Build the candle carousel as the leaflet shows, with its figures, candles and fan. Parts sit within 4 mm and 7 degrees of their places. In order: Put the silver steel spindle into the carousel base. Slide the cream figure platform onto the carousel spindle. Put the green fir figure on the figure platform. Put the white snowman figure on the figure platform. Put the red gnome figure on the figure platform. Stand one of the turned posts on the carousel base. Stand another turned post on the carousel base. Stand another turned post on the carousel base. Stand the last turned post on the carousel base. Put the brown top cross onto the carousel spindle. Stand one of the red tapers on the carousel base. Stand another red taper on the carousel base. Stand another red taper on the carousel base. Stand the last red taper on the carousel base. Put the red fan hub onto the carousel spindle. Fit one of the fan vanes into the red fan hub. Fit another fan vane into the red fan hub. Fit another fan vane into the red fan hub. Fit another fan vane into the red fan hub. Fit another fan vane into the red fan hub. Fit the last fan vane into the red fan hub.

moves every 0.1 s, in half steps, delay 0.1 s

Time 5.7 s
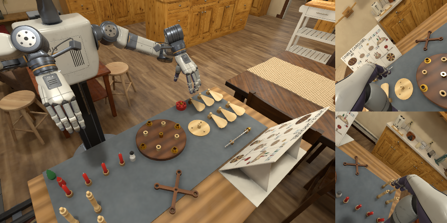C543 R427600353500600500561500421096t515488623i521606624m504606625r487607622l472604602e333556344 L518623430500600500439500579096t515512623i521394624m504394625r487393622l472396602e497625514

hold
B500504500
B500514500
B500528500
B500541500
B500552500
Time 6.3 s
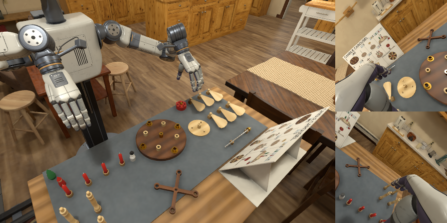C543 R433600358500600500561500421096t515488623i521606624m504606625r487607622l472604602e338556348 L524622434501600500439500579096t515512623i521394624m504394625r487393622l472396602e501625517

B500558501
B500561501
B500561500
B500556500
B501549500
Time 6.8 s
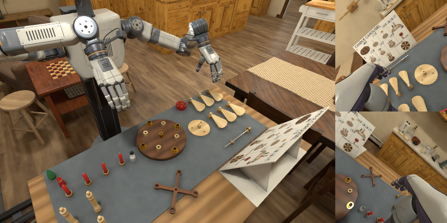C543 R459600378500600500562500421096t515488623i521606624m504606625r487607622l472604602e363556367 L550623454500600500438500579096t515512623i521394624m504394625r487393622l472396602e526625537

B501539500
B500526500
B499513500
hold
hold
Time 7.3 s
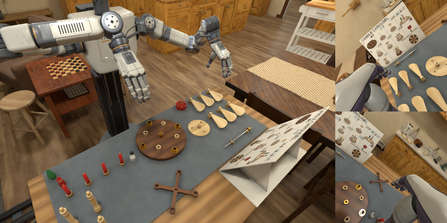C543 R472600388500600500562500421096t515488623i521606624m504606625r487607622l472604602e377556378 L563623464500600500438500579096t515512623i521394624m504394625r487393622l472396602e541625548

hold
hold
hold
hold
hold
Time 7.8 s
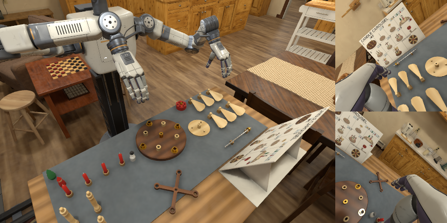C543 R471600388500600500562500421096t515488623i521606624m504606625r487607622l472604602e377556378 L562623464500600500438500579096t515512623i521394624m504394625r487393622l472396602e540625548

hold
hold
hold
hold
R500502502502500500500
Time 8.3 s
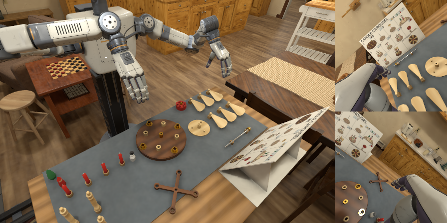C543 R471600388500600500562500421096t515488623i521606624m504606625r487607622l472604602e377556378 L562623464500600500438500579096t515512623i521394624m504394625r487393622l472396602e540625548

R499504506506500499500
R500510512510498500500
R502514520516498499500
R501516526522498500500
R501516533528496498500
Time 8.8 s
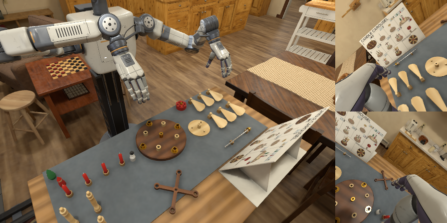C543 R472602391501600509562507422096t515488623i521606624m504606625r487607622l472604602e377557378 L562623464500600500438500579096t515512623i521394624m504394625r487393622l472396602e540625548

R502518540534496497500
R501516547538498496500e492524491
R503512553544498495500e493522493
R502508559548498494500e490528492
R502502561554500493500e488534490
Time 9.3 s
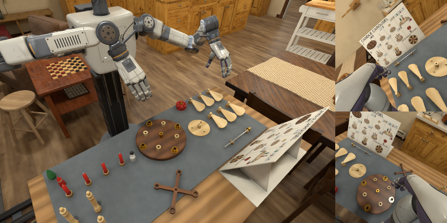C543 R472606404503591542565530430096t515488623i521606624m504606625r487607622l472604602e375563376 L562623464500600500438500579096t515512623i521394624m504394625r487393622l472396602e540625548

R503492563558500494500e488538490
R502482561564502493500e484540491
R503470556568504492500e482544491
R504456550572508491500e482544493
R506444540574510491500e480548494
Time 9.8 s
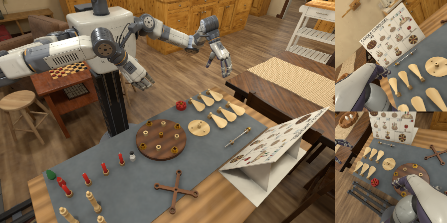C543 R473600422509554584567559454096t515488623i521606624m504606625r487607622l472604602e372573373 L562623464500600500438500579096t515512623i521394624m504394625r487393622l472396602e540625548

R508434527576514491500e479546496
R508426511580516492500e473548497
R507420493582520493500e471550500
R508416468585522495500e469552500
R507418445585524495500e470548504
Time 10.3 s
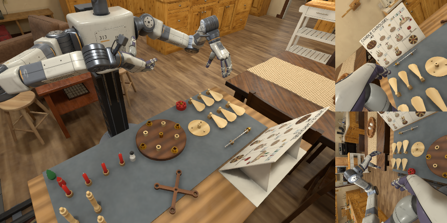C543 R476578426525486596568573493096t515488623i521606624m504606625r487607622l472604602e366585372 L562623464500600500438500579096t515512623i521394624m504394625r487393622l472396602e540625548

R507424423587528498500e467546507
R505434403588530500500e467544509
R501450384588530502500e467544511
R497468368591530506500e466546513
R497482364589532506500e466536513
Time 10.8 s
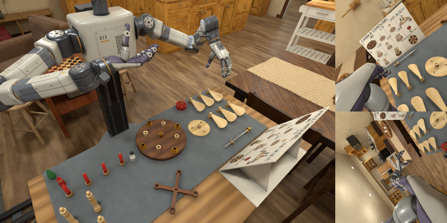C543 R478559400545425549572563530096t515488623i521606624m504606625r487607622l472604602e358597374 L562623464500600500438500579096t515512623i521394624m504394625r487393622l472396602e540625548

R504492371584532509500e482532510
R514498387578530513500e495524505
R523512401575528519500e504516501
R524532409577526527500e510514500
R516546407578526533500e506504499
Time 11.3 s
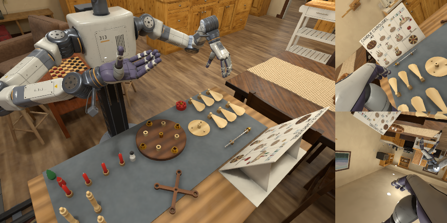C543 R481559366559423475576542549096t515488623i521606624m504606625r487607622l472604602e354603376 L562623464500600500438500579096t515512623i521394624m504394625r487393622l472396602e540625548

R501554404577526537500e498490498
R484558411575524538500e496486499
R475564429575520538500e494484499
R467566450575518536500e492482500
R461564469571516537500e494482499
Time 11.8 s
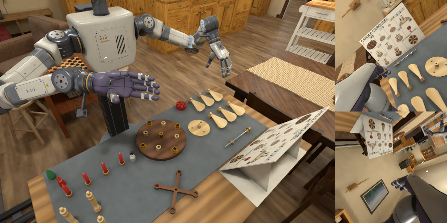C543 R479576342565481426576530558096t515488623i521606624m504606625r487607622l472604602e354602376 L562623464500600500438500579096t515512623i521394624m504394625r487393622l472396602e540625548

R454562487568512535500e494488501
R445562499573512530500e488488502
R430564506582514522500e471502510
R418562511588518513500e458514517
R415552513589520504500e449518523
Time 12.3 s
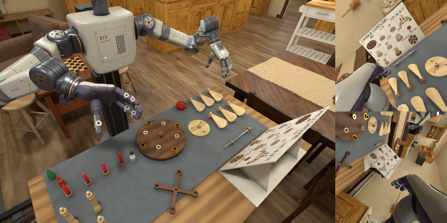C543 R463595341552549430578506563096t515488623i521606624m504606625r487607622l472604602e350599377 L562623464500600500438500579096t515512623i521394624m504394625r487393622l472396602e540625548

R418540517582520502500e453514522
R425526521576520501500e452508524
R434516526568518502500e461502520
R442508526562514502500e465502519
R448502525553510501500e469502519
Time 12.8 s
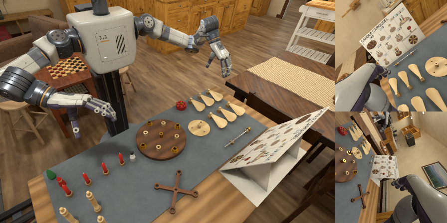C543 R443605348542586471587470539096t515488623i521606624m504606625r487607622l472604602e337602383 L562623464500600500438500579096t515512623i521394624m504394625r487393622l472396602e540625548

R456496523546510503500e475500515
R461494520537508503500e475496515
R469492519531506502500e482498512
R475494515525504501500
R482494510519502502500
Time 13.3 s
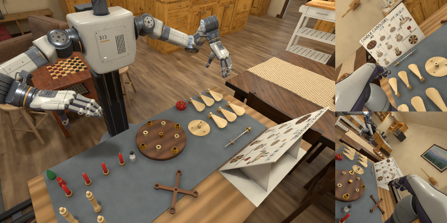C543 R432604355541591500590460520096t515488623i521606624m504606625r487607622l472604602e330602387 L562623464500600500438500579096t515512623i521394624m504394625r487393622l472396602e540625548

R489496506513502502500
R495498503
hold
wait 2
Li499500500m500505500r500501500
Li497500500m500529496r500518501l500505503
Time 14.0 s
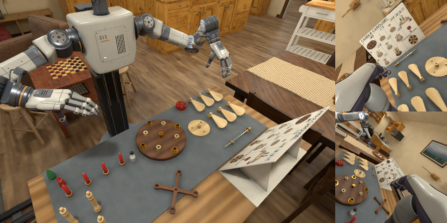C543 R430603356540591507590460516096t515488623i521606624m504606625r487607622l472604602e328601389 L562623464500600500438500579096t515512623i521394624m504394625r487393622l472396602e540625548

Li496500500m501553477r501547490l503533506
Li495500500m502553460r502563461l507560489
Lm502531455r502544450l507557460
Lm501511471r501518457l502530455
Lm500501489l500506469
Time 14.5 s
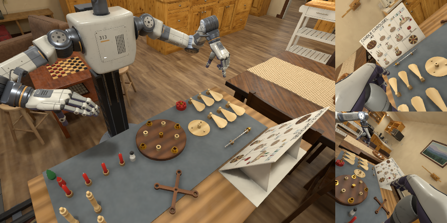C543 R430603356540591507590460516096t515488623i521606624m504606625r487607622l472604602e328601389 L562623464500600500438500579072t515512623i516395624m506454587r489458587l478456592e540625548

Lm500501497r501501493l501499489
Lr501500498
R500506500 L503506493t500491502i500515502l501500498
R502524500 L514520477t500488501i500517498
R502542500502500500500 L526536456t500488501i500515496
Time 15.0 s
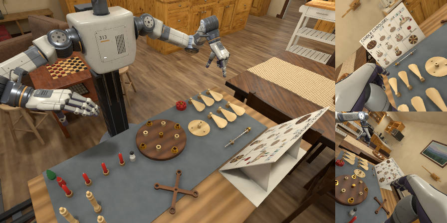C543 R430604356540591507590459516096t515488623i521606624m504606625r487607622l472604602e328601389 L562623463500600500438500579068t515511624i515398625m506457575r490460567l479461561e540625548

R502548498 L536550436t500490498i500513485
R500542498 L540560425t500490492i501511485
R500524500 L543566420t500488485i501510489
L545566419t500490485i501509496
L545566419t501489489i501509499
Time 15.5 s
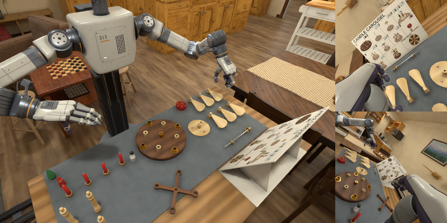C543 R430614356540591508590459516096t515488623i521606624m504606625r487607622l472604602e326603390 L571636447499600500439499579035t516490617i516423609m506457575r490460566l479461560e540630535

L545566419t501489495i501511500
L543564420t501490498i501505500
L543564420t501490500i501505500
L545566419t501493500
L545566421t501496500
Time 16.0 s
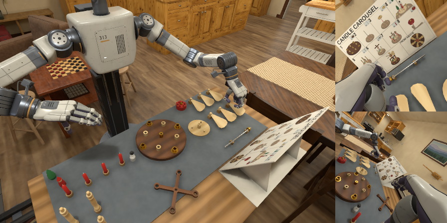C543 R431613356540591507590459516096t515488623i521606624m504606625r487607622l472604602e326603390 L582653426499600500439499579013t517474607i518435608m506457575r490460566l479461560e538634516

L545564421t500502498i501504498m500500499r500500499l500499499
L542560426t500503500i499500500m500499500l500499500
L532550438t500500499i500502499
L524534458t500494498i500505498m500500497r500500498l500500498
L512516481t500499500i500499500m500501500r499500500l500501500
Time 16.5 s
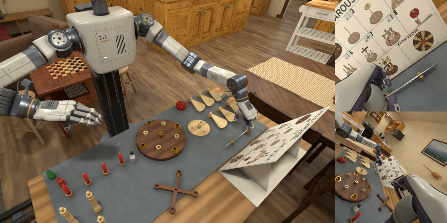C543 R431613356540591507590459516096t515488623i521606624m504606625r487607622l472604602e326603390 L593669407499600501439499579010t518472606i518438607m506456574r490460566l479461559e534629494

Lt500499501m500500501l500500501
hold
Lr500500501
L500502498
L502518498
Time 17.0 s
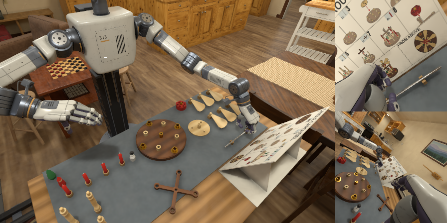C543 R431613356540591507590459516096t515488623i521606624m504606625r487607622l472604602e326603390 L595671404500600500438500579007t518469606i518437607m506456574r490460566l478461560e533628491

L502536498
L500550500
L500550500
L500536500
hold
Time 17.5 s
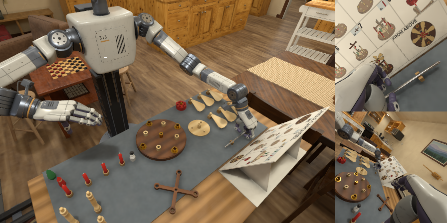C543 R431613356540591507590459516096t515488623i521606624m504606625r487607622l472604602e326603390 L595680404500600500438500579007t518469606i518437607m506456574r490460566l478461560e532630489

hold
Lt500496500i500503500
L500500500t500495500i500504500
Li500505500
Li501505500
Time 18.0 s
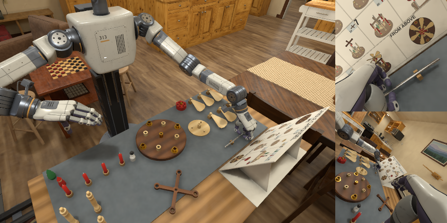C543 R430613356540591507590459516096t515488623i521606624m504606625r487607622l472604602e326603390 L595682404500600500438500579004t518466606i518439608m506456574r490460566l478461560e531630489

Li501505500
Lt500504500i501505500
Li500505500
Lt500501500i499500500
Lt500496499i500501499m500500498r500500498l501500498
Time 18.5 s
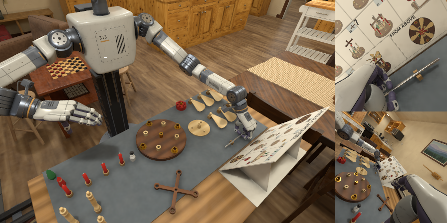C543 R430613356540591507590459516096t515488623i521606624m504606625r487607622l472604602e326603390 L595682404500600500438500579001t517467607i519446608m506456574r490460566l478461560e531630489

Lt500494498i500502498m500500497r500500497l501500497
Li501503498m500500497
Lt500496499m500500497r500500497l501500497
Lm500500497r500500497
L500492500i500503499m500500497l500500498
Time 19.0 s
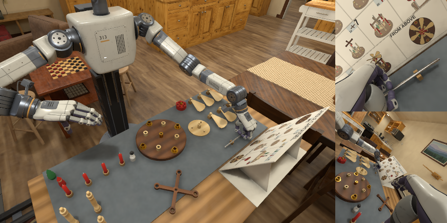C543 R430613356540591507590459516096t515488623i521606624m504606625r487607622l472604602e326603390 L595682404500600500438500579000t517464606i519447607m506456571r490460563l479461557e531630489

L500480500m500500497r500500497l500500498
L500470500m500500497l500500498
L500468500i501504498m500500497r500499498l500499498
L500478500t501497498m500500497
hold
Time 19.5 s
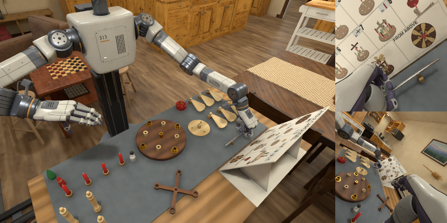C543 R431613356540591507590459516096t515488623i521606624m504606625r487607622l472604602e326603390 L595677404500600500438500579000t517463606i519447608m506456566r490460559l479460553e532629490

Lm500499499r500499499l500499499
hold
hold
L482492500495500505500
L463486499488500513500
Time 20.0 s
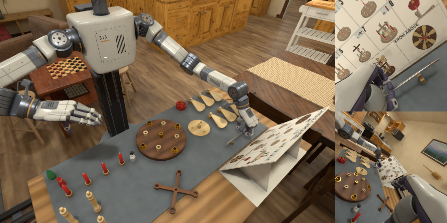C543 R431613356540591507590459516096t515488623i521606624m504606625r487607622l472604602e326603390 L595676404500600500438500579000t518463606i519448608m506455564r490459558l478459552e532629490

L445480499479498519500
L434474499476496523500
L424474499475496526500
L424474499473496526500
L424474499473496526500
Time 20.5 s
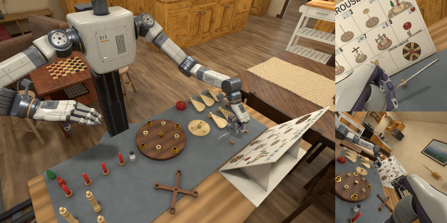C543 R431613356540591507590459516096t515488623i521606624m504606625r487607622l472604602e326603390 L580670403484597483436503577000t518463606i519448608m506455564r490459558l478459552e530638500

L426474499473496526500
L424474497473496528500e477538535
L422476498473498528500e472540532
L424476497473498526500
L424476497473496526500
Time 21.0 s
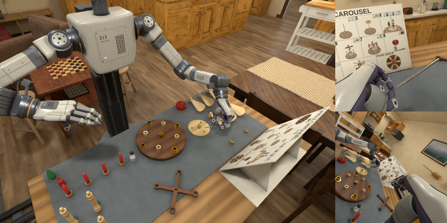C543 R431613356540591507590459516096t515488623i521606624m504606625r487607622l472604602e326603390 L559663402463583459432506573000t518463606i519448608m506455564r490459558l478459552e524650510

L424476497473496526500
L422476498475498526500
L422476498473498526500
L422476496473496526500
L420480496473496526500
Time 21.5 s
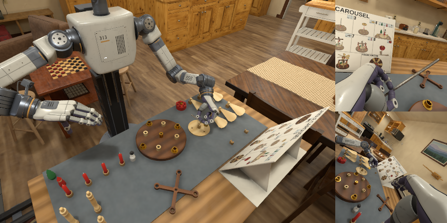C543 R431613356540591507590459516096t515488623i521606624m504606625r487607622l472604602e326603390 L538656400448561440429508570000t518463606i519448608m506455564r490459558l478459552e511661515

L422480496473496526500
L422484496473496526500e432530516
L420490496473496526500e446522527
L418496496475498526500e461516537
L418500496475498526500e460514533
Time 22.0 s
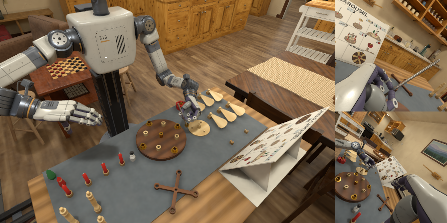C543 R430613356540591507590459516096t515488623i521606624m504606625r487607622l472604602e326603390 L517650399440530426424507564000t518463606i519448608m506455564r490459558l478459552e494669520

L415502495473496526500e459512531
L417504494472496524500e471508530
L432504496478498521500e489502525
L451506498485498515500e493502516
L473504499491498508500
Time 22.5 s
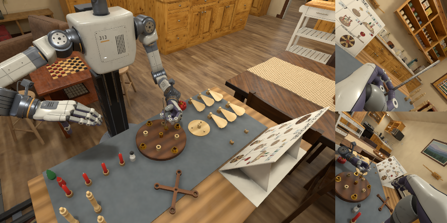C543 R430613356540591507590459516096t515488623i521606624m504606625r487607622l472604602e326603390 L496649397439499421421504561000t518463606i519448608m506455564r490459558l478459552e486672528

L490502500496500503500
L498498498
hold
Lt501497500r500499499
hold
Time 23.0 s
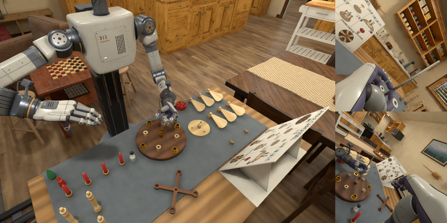C543 R431613356540591507590459516096t515488623i521606624m504606625r487607622l472604602e326603390 L492649397439494421420504560000t518463606i519448608m506455564r490459558l478459552e485672529

hold
L502504500503500504500
L502506498503500505500
L500508498503500505500
L500506498
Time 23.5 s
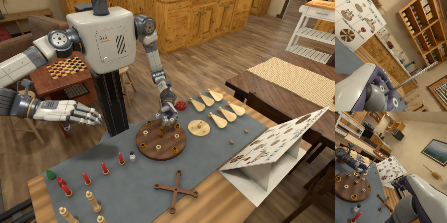C543 R431613356540591507590459516096t515488623i521606624m504606625r487607622l472604602e326603390 L492650397440494421420501560000t518463606i519447608m506455564r490458557l478459552e484672528

L500510500i501505497
L500514500
L500512500
hold
hold
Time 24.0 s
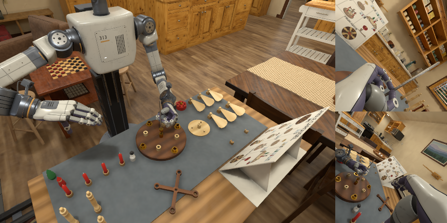C543 R430613356540591507590459516096t515488623i521606624m504606625r487607622l472604602e326603390 L492652397440493420420500560000t519464607i520448608m506455564r490458557l478459552e485672529

hold
L500494500
L500488500
L500486500
hold
